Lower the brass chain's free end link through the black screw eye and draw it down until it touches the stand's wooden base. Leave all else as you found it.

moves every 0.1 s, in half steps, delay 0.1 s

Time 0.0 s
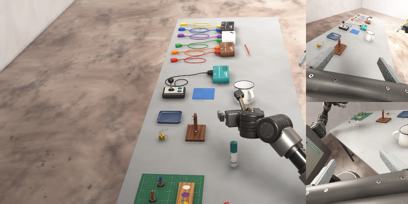C526 R656714752443534425424512563110e751721790 L558702634494529595600501506110e607717534

hold
L496502504500498500500
L486504511499496499500
L468512524496492499500
L451520538491488497500
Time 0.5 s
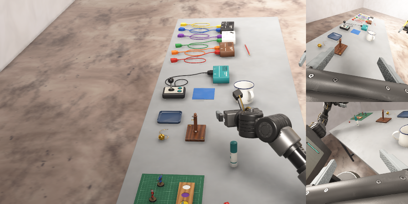C526 R656714752443535425424512564110e751721790 L556702635492530595600500508110e606716534

L434526553490484496500
L418530563487480496488
L410536568486476494500
L410536568486474494476e417494567
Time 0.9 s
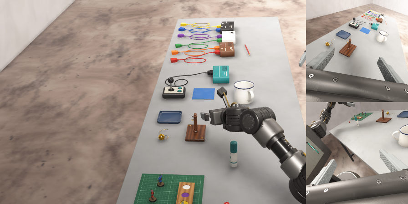C526 R656714752443535425424512564110e751721790 L541708647482537591598499519110e596712541

L410536568487474496500
L410534568487476496484
L411534567486476494500
L411534567486474494488
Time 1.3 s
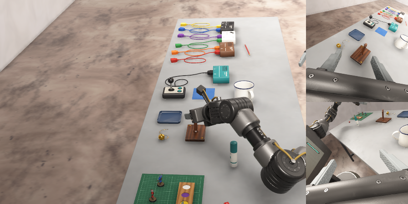C526 R656714752443535425424512564110e751721790 L523715660470546583593498535074e579711556

L413534568486474494500e430518614
L410534568486474494488e437514615
L417530564486476497500e450504611
L427530557489480497500
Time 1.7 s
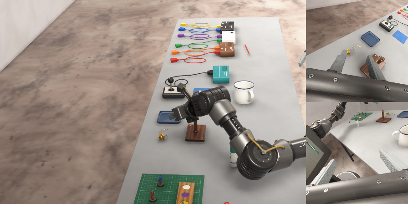C526 R656714752443535425424512564110e751721790 L505722674459555572586498551050e564715578

L444522543490484499500
L462512527493488499500
L480504514
L493500504
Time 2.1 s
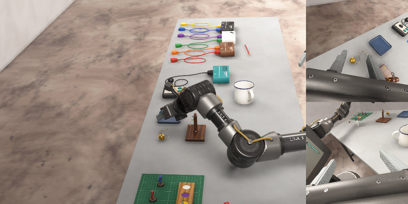C526 R656715752443535425424512564110e751721790 L495726682453560565581500559050e559715595

hold
hold
hold
L499506501
L497516503
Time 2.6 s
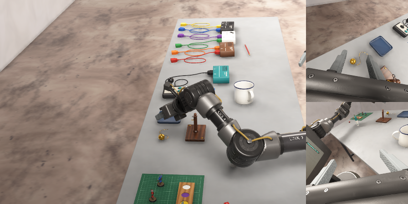C526 R656715752443535425424512563110e751721790 L495727683453560564581500559050e558715596

L494532506
L492546509500498500500
L490562513
L489574514
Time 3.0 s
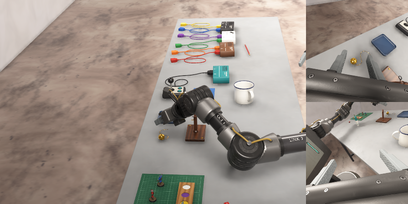C526 R656714752443535425424512563110e751721790 L493734684452560564580500560050e558717595

L489570514
L489562511
L493546510
L494534509
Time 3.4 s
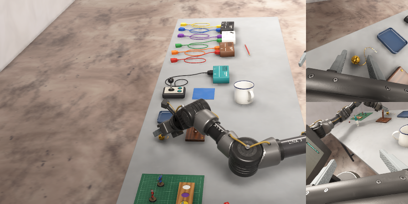C526 R656714752443535425424512564110e751721790 L491748687452560564580500560050e559722595

L496524507
L497520503
L499510501
hold
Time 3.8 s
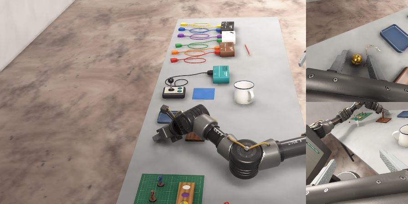C526 R656715752443535425424512563110e751721790 L490753688452560564580500560050e559725595

hold
L500500500500500500469
hold
hold
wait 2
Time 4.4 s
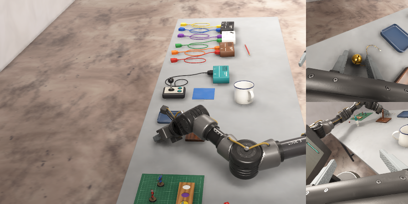C526 R656715752443535425424512563110e751721790 L490753688452560564580500560036e559725595

hold
hold
L500500500500500500494
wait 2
L504492504
L507480513
L513456524
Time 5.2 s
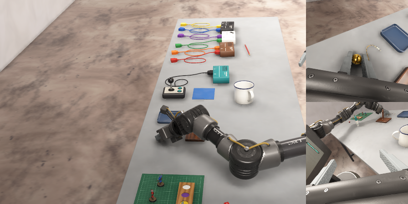C526 R656715752443535425424512563110e751721790 L490753688452560564580500560023e559725595

L517436534500498500500
L521414541499496501500
L523400545497494503500
L523394545497492503500
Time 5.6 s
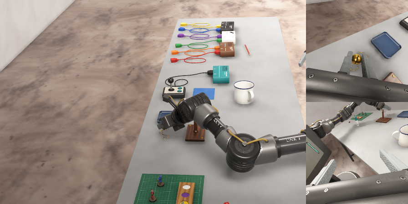C526 R656714752443535425424512563110e751721790 L493741694451560563579500561023e557721602

L521394544497490503500
L517396537496488504500e500420562
L513396527494488506500e509406548
L509394514494488506500e516398538
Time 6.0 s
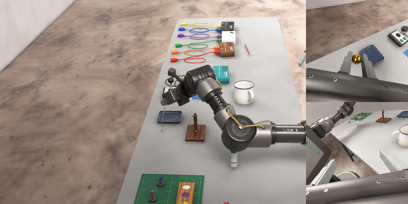C526 R656715752443535425424512563110e751721790 L498720703446560559575503566023e556709616

L507394504496488504500e521396535
L511396497496486504500e528398525
L520398494494486506500e535400521
L534408488494486506500e535410513
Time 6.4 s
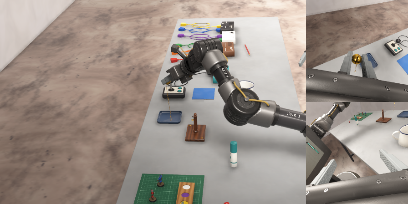C526 R656715752443534425424512563110e751721790 L499698705439560552569508572023e560688622

L548422486496488504500e538418498
L561448481496488504500e538424481
L566472478496490504500e538434467
L568490477496492501500e534444463
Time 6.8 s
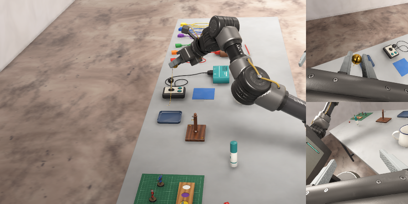C526 R656715752443534425424512563110e751721790 L508682702433559544562513577023e568671622

L565500477497494500500e531454466
L552508481497496500500e522468472
L540514486e515482479
L525520491e507492484
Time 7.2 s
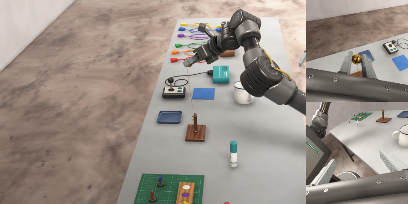C526 R656714752443534425424512563110e751721790 L521682697430559540558515580023e574662615

L514524497e501498487
L506520500e500498492
L503516500e501498493
L500508500e506496494
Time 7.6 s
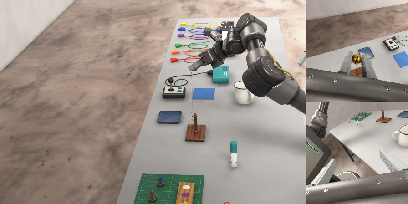C526 R656714752443535425424512563110e751721790 L525686696430559540558516580023e575661612

Le507494496
hold
hold
hold
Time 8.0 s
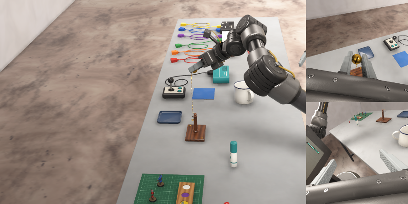C526 R656715752443534425424512563110e751721790 L525687696430559540558516580023e576660611

hold
hold
hold
hold
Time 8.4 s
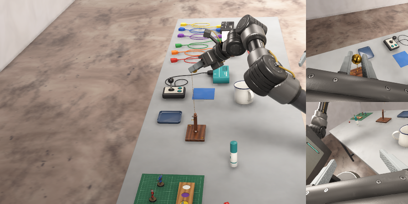C526 R656714752443535425424512563110e751721790 L525687696430559540558516580023e576660611

hold
hold
hold
hold
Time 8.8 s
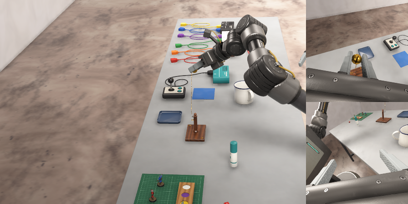C526 R656714752443535425424512563110e751721790 L525687696430559540558516580023e576660611

hold
hold
hold
hold
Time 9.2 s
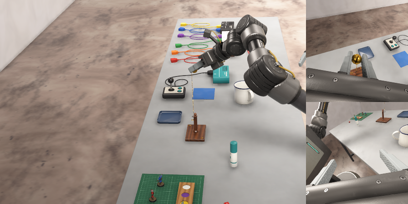C526 R656715752443535425424512563110e751721790 L525687696430559540558516580023e576660611

hold
hold
hold
hold
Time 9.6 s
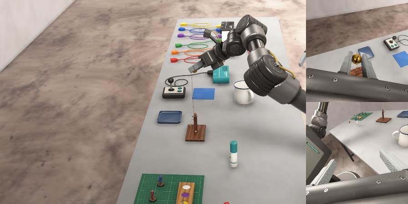C526 R656715752443535425424512563110e751721790 L525687696430559540558516580023e576660611

hold
hold
hold
L501504501
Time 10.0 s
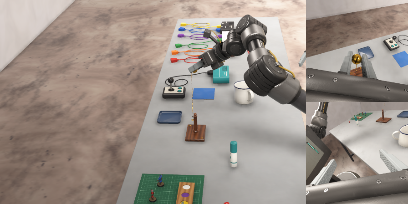C526 R656715752443535425424512563110e751721790 L525687696430559540558516580023e576660611

L501506501e504494499
L500510500e507492496
L500510500e506494494
L500514500e500500497
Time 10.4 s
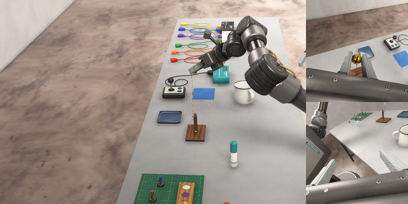C526 R656715752443534425424512563110e751721790 L525688697430559540558516580023e576659611

L500514500
L500516500
L500520500
L500546503
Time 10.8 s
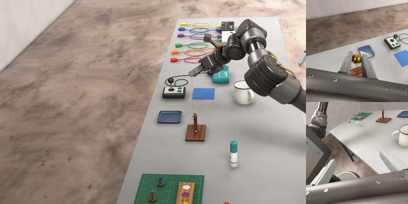C526 R656714752443535425424512563110e751721790 L525691697430559540558516580023e576660610

L499572504
L494568506
L494544506
L499526504
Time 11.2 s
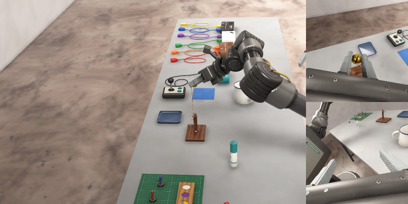C526 R656715752443535425424512564110e751721790 L524703698430559540558516580023e572665610

L501522504
L500520503
L499518501
L500512500
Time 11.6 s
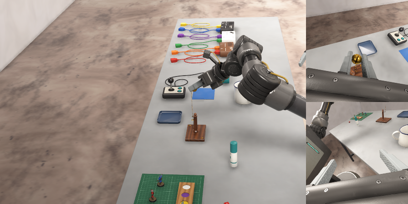C526 R656715752443535425424512564110e751721790 L524708698430559540558516580023e571667611

hold
hold
L500498500
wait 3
L503506503501498499500e504494504
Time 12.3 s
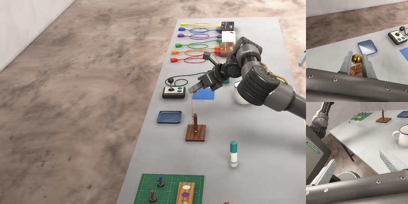C526 R656714752443535425424512563110e751721790 L524709698430559540558516580023e570668611

L506514506503496497500
L513526513504492496500
L518540515506486494500
L520556520508484491500
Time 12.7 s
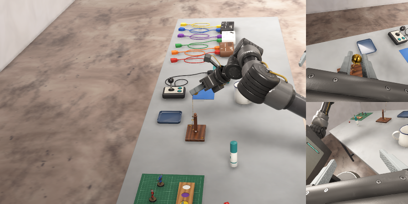C526 R656714752443535425424512564110e751721790 L526713700430560538555512583023e571667613

L520566520508484491500
L518572515508484491500
L514572511507486493500
L510576507506490494500e490520533
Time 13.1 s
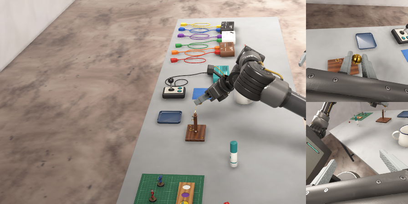C526 R656715752443535425424512564110e751721790 L529726704429562534546504589023e569669622

L504576504504492496500
L501572501503494497500
L500566500503496497500
L500554500
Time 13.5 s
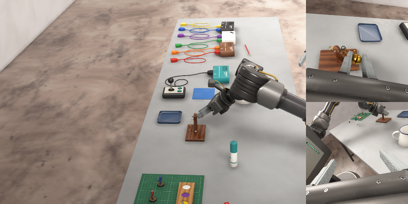C526 R656715752443535425424512564110e751721790 L530741704429563531541501591023e567674628

L501540499
L501526499
L501518499
hold
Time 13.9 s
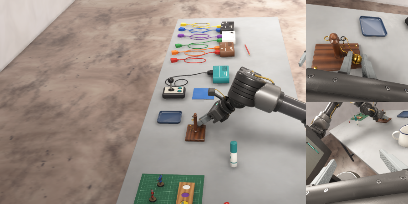C526 R656715752443535425424512564110e751721790 L530749704429563531540500591023e565679630

hold
L500500500
hold
L500500500500498500500
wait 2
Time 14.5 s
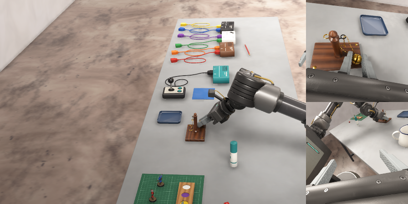C526 R656714752443535425424512564110e751721790 L530750704429563531540500592023e564680630

hold
L500498500500500500510
hold
L500500500
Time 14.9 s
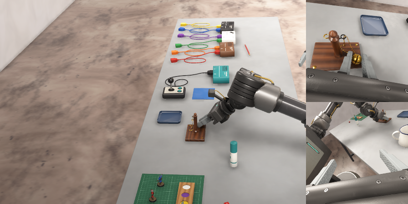C526 R656714752443535425424512563110e751721790 L530750704429563531540500592031e565679631

hold
L501496499
L506486497
L511468494
L518448493e515464487
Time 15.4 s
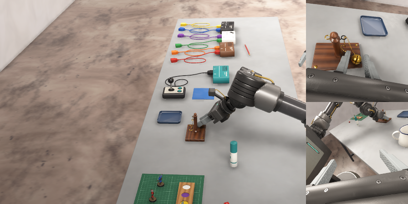C526 R656715752443535425424512563110e751721790 L531748704429563531540500592033e565679630

L518428493e520454483
L513412496e523452480
L506408497500500500526e523456480
L501414499e525458483
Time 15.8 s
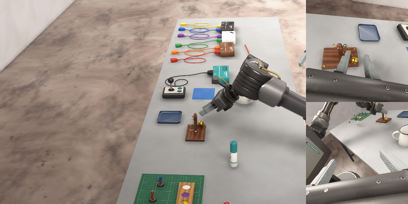C526 R656714752443534425424512563110e751721790 L534733703429563531540500592033e568671627

L500430500500500500540e524460487
L500450500500500500540e518472493
L500474500500500500540e510486496
L499490499500500500534
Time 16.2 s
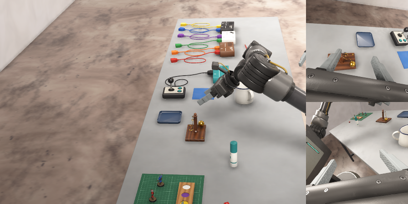C526 R656714752443534425424512563110e751721790 L534720703429563531540500592083e573663624

hold
L500500500
hold
hold
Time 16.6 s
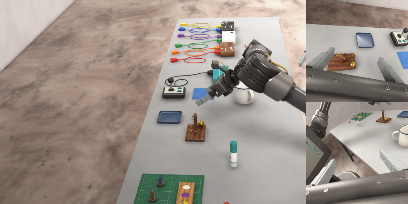C526 R656714752443535425424512563110e751721790 L534720703429563531540500592110e573663623

hold
hold
L500500500
hold
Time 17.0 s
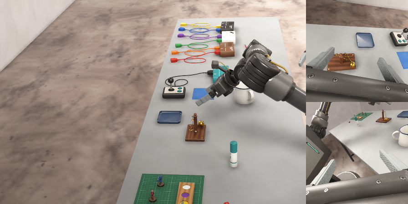C526 R656714752443535425424512563110e751721790 L534720703429563531540500592110e573663624

hold
hold
hold
hold
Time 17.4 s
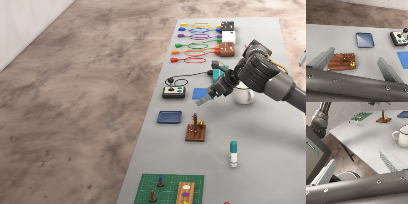C526 R656714752443535425424512563110e751721790 L534720703429563531540500592110e573663624

done
